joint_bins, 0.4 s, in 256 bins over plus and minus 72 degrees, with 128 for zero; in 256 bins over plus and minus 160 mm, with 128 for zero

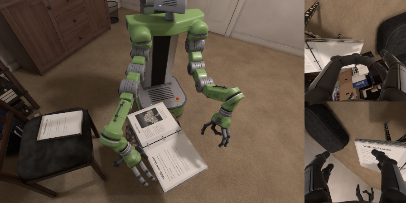R joints 25 79 9 19 73 -111 -168, 768 -357 620, 43 45 -78, -88 3 -47, 104, tips 19 -70 146, 18 50 152, -18 68 147, -18 -68 147. L joints -8 45 33 54 68 -137 -95, 706 41 607, 34 -32 -88, 91 34 23, 32, tips 18 69 147, 18 21 107, -18 -54 150, -18 58 147. Torso joints 188. Camera 984 -425 1406, -59 21 -78, 29 95 4

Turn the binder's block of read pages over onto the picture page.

128 128 128 128 128 128 128 139 128 136 129 128 112 127 128 121 128 128 133 128 128 128 128 128 128 128 128 66 128 128 128 128 128 128 128 128 128 128 128 128 128
